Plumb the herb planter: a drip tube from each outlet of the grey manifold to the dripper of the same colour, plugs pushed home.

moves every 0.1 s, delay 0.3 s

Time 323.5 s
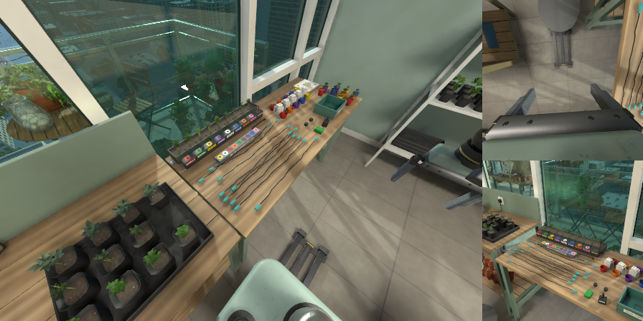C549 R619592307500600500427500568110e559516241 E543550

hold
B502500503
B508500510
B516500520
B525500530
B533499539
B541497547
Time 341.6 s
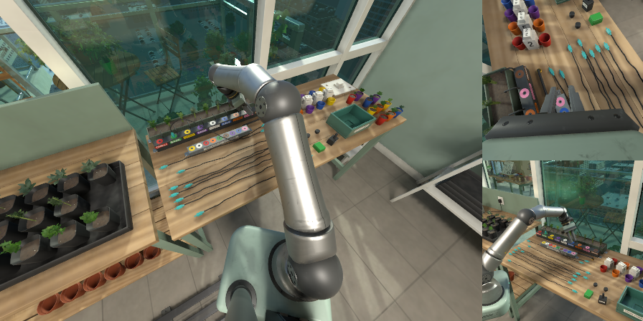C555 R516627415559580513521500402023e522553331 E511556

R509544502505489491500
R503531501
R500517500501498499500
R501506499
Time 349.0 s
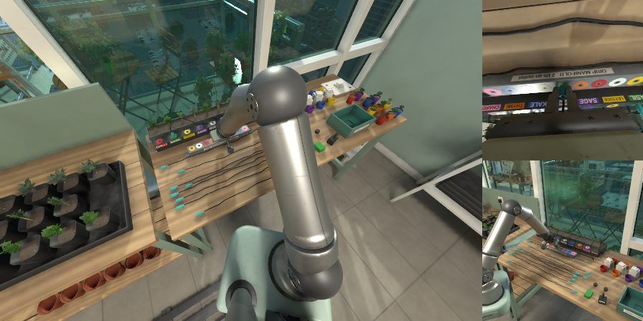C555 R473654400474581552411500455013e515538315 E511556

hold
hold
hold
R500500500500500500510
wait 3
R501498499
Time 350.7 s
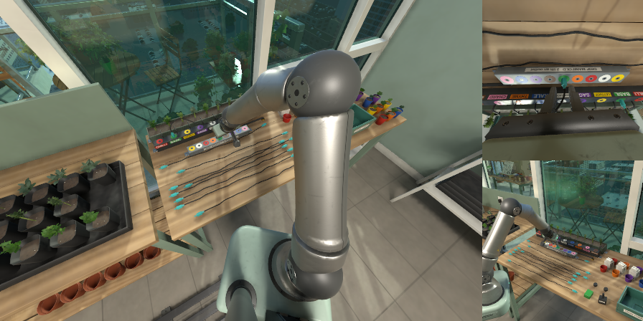C555 R478642394473587542417501444023e533532312 E511556

R532492517488476485500
R532497522490477484500
R531501524492476483500
R531502525494476482500
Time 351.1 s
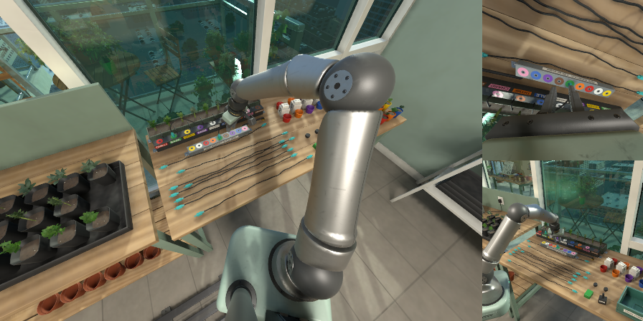C555 R490633395479596516440501420023e547536318 E511556

R530502525495477481500
R531503525497477481500
R530503525499476481500
R530503525501476481500
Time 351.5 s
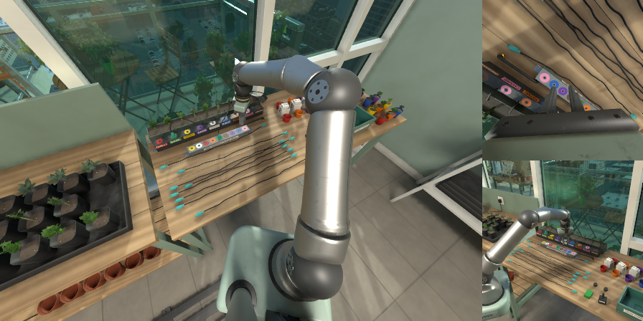C555 R504632405502600500474500404023e545547329 E511556

R530505525503477481500
R529509525505477481500
R527513524507476481500
R524519521508476482500
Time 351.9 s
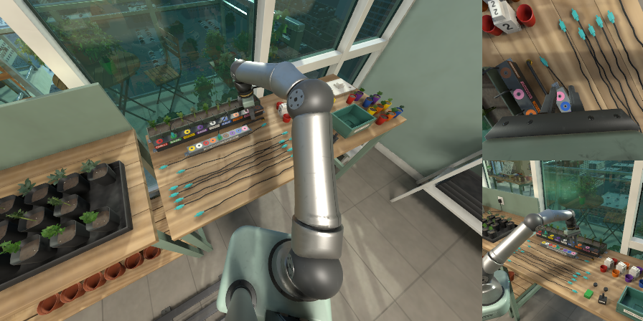C555 R518633416530595503510500400023e540555336 E511556

R520525517509477484500e500498499
R514530512508480487500
R508532507507485491500
R502527503504491495500
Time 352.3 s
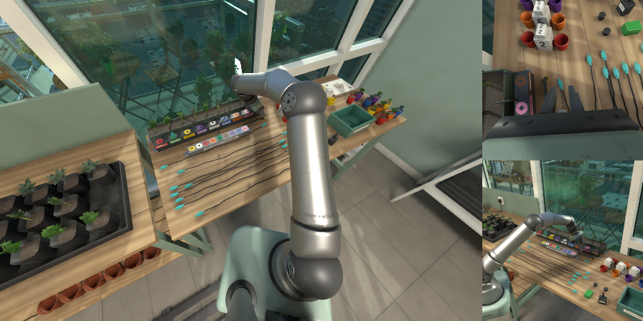C555 R531639426551582525544500410023e537556336 E511556

R501517501
R500509500501499500500
hold
hold
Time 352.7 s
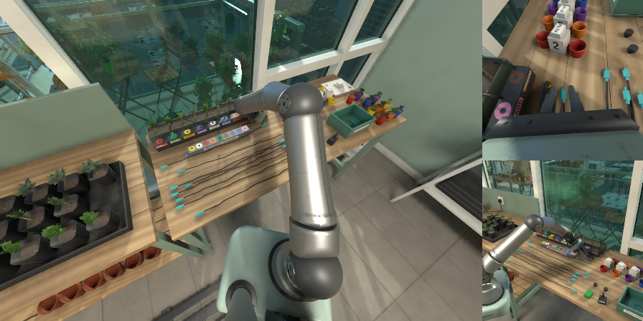C555 R535652430555571544563499423023e536558337 E511556

hold
R501501500
R500505500500502500500
R500510500500503500500
R499514500500503500500
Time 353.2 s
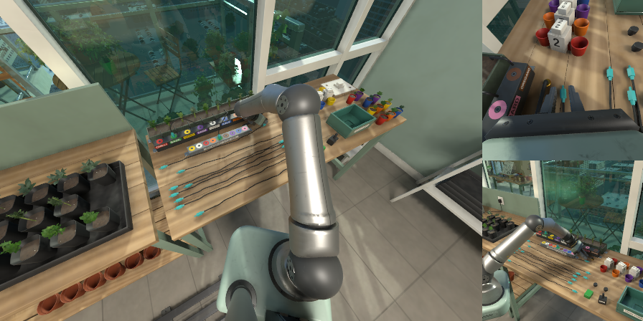C555 R535654430554571545564500423023e535559338 E511556

R500515500
R500512500500501500500
R500506500
R500503500
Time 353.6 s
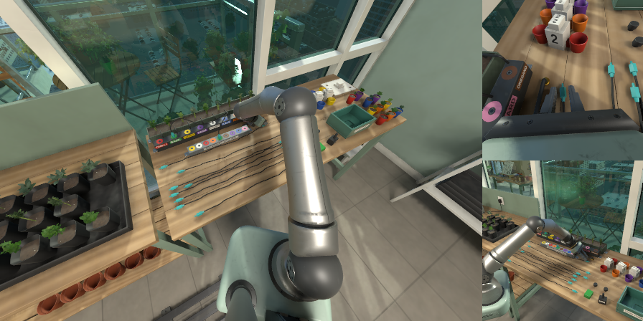C555 R535658430556571543561500421023e534562340 E511556

hold
hold
R499500500500500500477
hold
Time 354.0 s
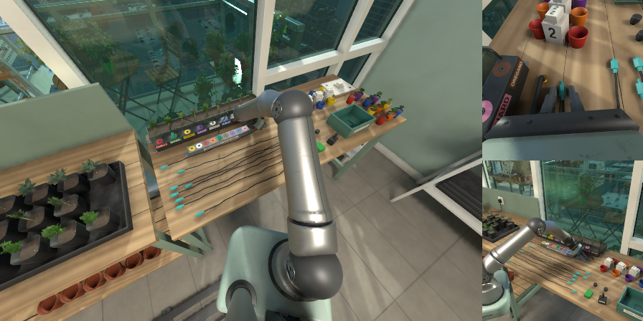C555 R535662430556571543561500420023e533565341 E511556

hold
hold
hold
hold
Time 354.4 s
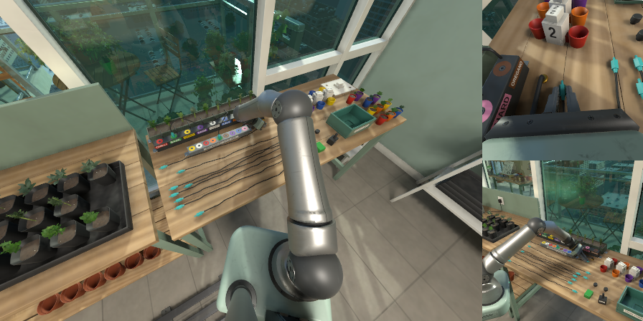C555 R535662430556571543561500420013e533565341 E511556

R500494500
R500487500499502502500
R500476501497507505500
R500467502494512509500
R499461503492517514500
R499461504491521517500
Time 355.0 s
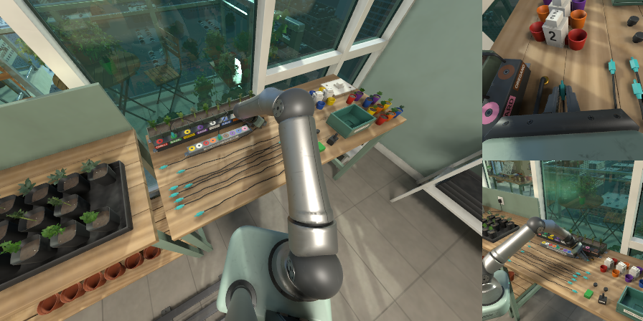C555 R534658430556572540558500419013e534563340 E511556

R497463505492523519500
R495463504494523520500
R493464502496523520500
R490467500497524521500
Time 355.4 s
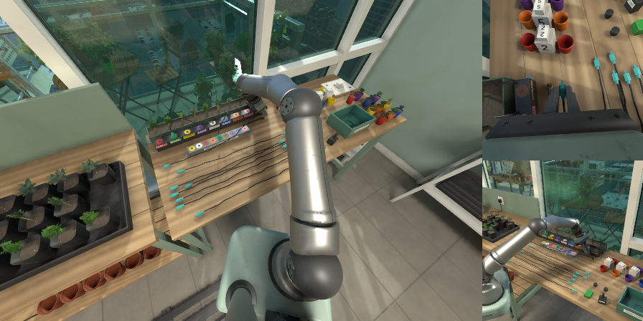C555 R534641431546587517534500406013e539563340 E511556

R486471498499524521500
R482474497502523521500
R478477501504523520500
R474480507505523520500
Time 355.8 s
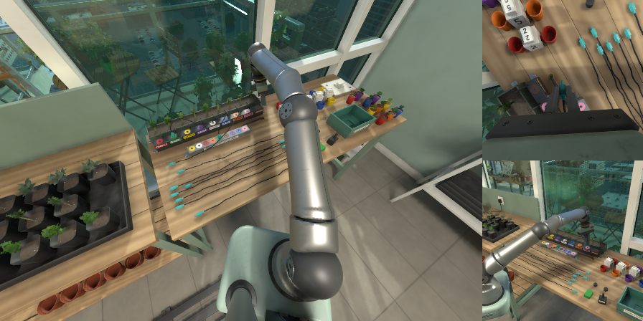C555 R530625432518598500497500400013e540571344 E511556

R471484511507523520500e517488494
R471486511509523519500
R470491508511523519500
R469498504513523518500
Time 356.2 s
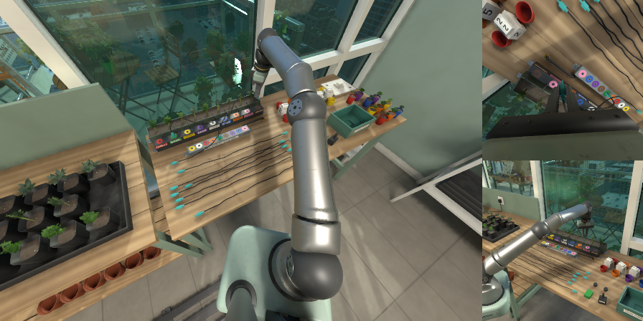C555 R519616434488599505462500407013e544568343 E511556

R471505502514523516500
R473512502515523515500
R477522501516522512500
R483531500515519510500
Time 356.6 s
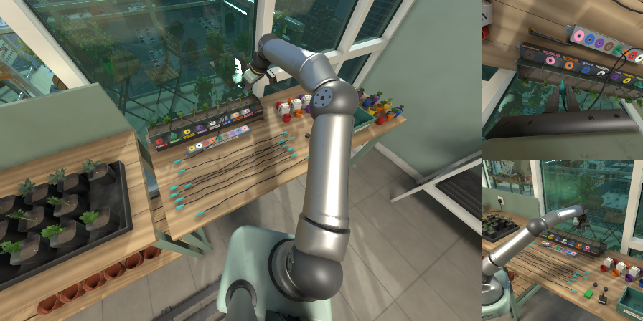C555 R506613437468590530432500427013e554556335 E511556

R487542502510513507500
R491548503506507503500
R495545503
R497536502501500500500
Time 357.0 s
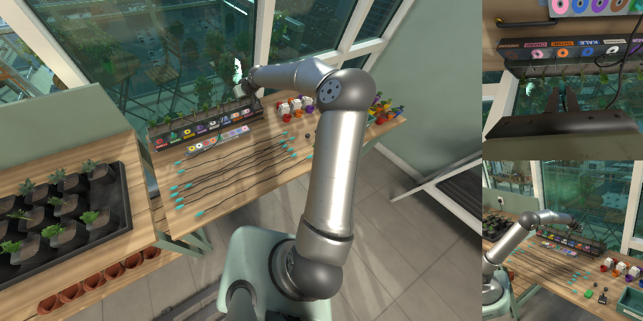C555 R497624438467574559413500451013e552545327 E511556

R499524502
R499512501
R500504500
hold
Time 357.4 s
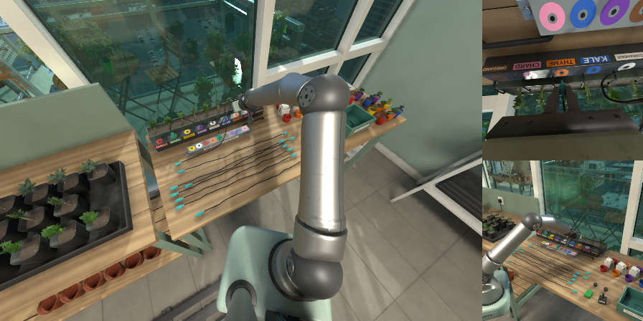C555 R495642439468571562411500455013e545551332 E511556

hold
hold
R500500500
hold
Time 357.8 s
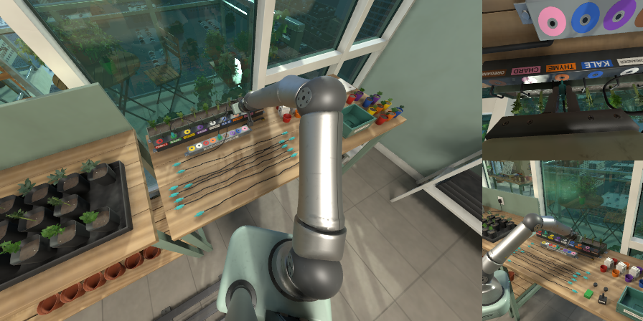C555 R495644439468571562411500455013e545552333 E511556

hold
R500502500
R500505500
R499507500
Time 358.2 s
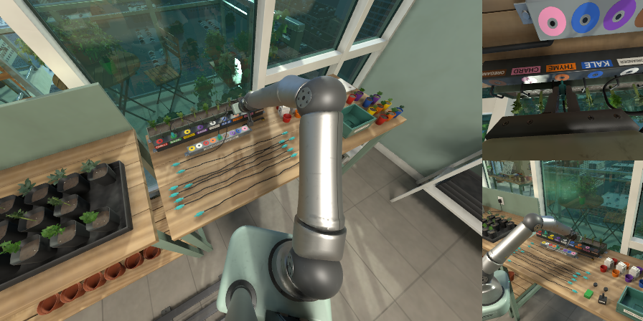C555 R495644439468571562411500454013e545552333 E511556

R499508499
R500512499499500499500
R501518499497500499500
R501522498496500498500
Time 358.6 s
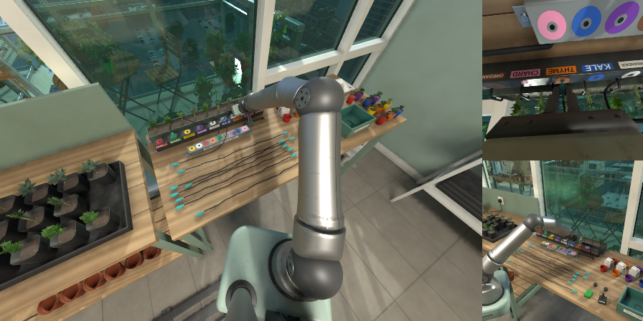C555 R494646439468571562411500454013e544553334 E511556

R501527497495500498500
R501524497495500498500
R501522497
R500510499497500499500
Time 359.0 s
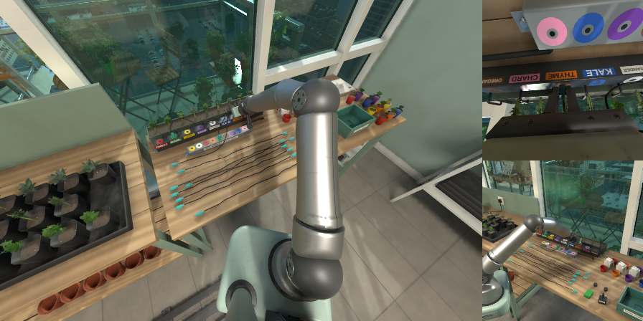C555 R494648440468571563411500455013e543555336 E511556

R500499500499500500500
R500496500500500500500
hold
hold
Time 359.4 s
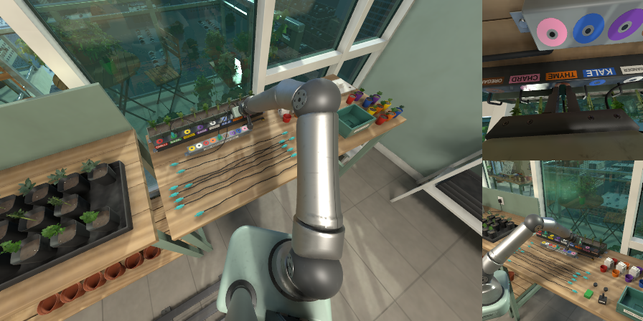C555 R495648439468571563411500455013e544554335 E511556

R500500500500500500500
hold
hold
hold
hold
